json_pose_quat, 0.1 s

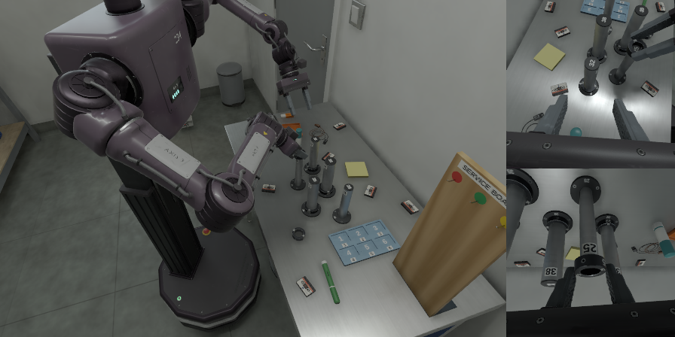R 420 159 171, 50 41 -76, -64 77 0, 39. L 400 327 225, 39 -48 -79, -77 -64 0, 59. Base. Camera 488 -572 843, -22 66 -71, 97 24 -7
{"right": {"position": [0.420, 0.159, 0.171], "rotation": [0.326, -0.320, 0.882, 0.117], "gripper": 0.039}, "left": {"position": [0.400, 0.327, 0.225], "rotation": [0.140, 0.857, -0.400, 0.295], "gripper": 0.059}, "base": [0.000, 0.000, 0.000]}

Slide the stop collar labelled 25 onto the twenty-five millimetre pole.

{"right": {"position": [0.420, 0.159, 0.163], "rotation": [0.327, -0.320, 0.882, 0.117], "gripper": 0.029}}
